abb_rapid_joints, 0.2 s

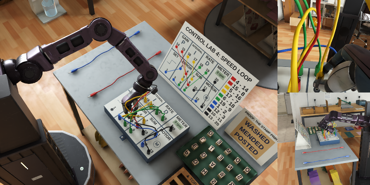R joints -25 108 -111 81 7 72 -14, -166 -487 96, -51 13 -85, 11 99 8, 2, tips 13 29 105, 13 49 106, 6 37 55, -8 35 49, -18 34 44. Torso joints 581. Base. Camera -690 -292 1170, 49 -21 -85, -39 -92 1
MoveAbsJ [-24.8,108.4,-110.6,81.0,7.4,72.3,-13.6], vmax, fine, tool0;
g_MoveTo 1.8;
Set_thumb [13.5,29.1,104.8];
Set_index [13.1,49.4,106.1];
Set_middle [5.8,37.5,55.0];
Set_ring [-8.4,35.5,48.8];
Set_little [-18.5,34.0,44.2];
Set_torso [581.3];
Set_base [0.0,0.0,0.0];

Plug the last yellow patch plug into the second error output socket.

MoveAbsJ [-24.7,107.6,-110.5,80.3,7.5,72.3,-13.3], vmax, fine, tool0;
g_MoveTo 0.0;
Set_thumb [13.5,37.3,102.6];
Set_index [14.3,40.8,103.3];
Set_middle [5.7,37.4,54.5];
Set_ring [-8.6,35.5,48.5];
Set_little [-17.9,34.8,43.4];
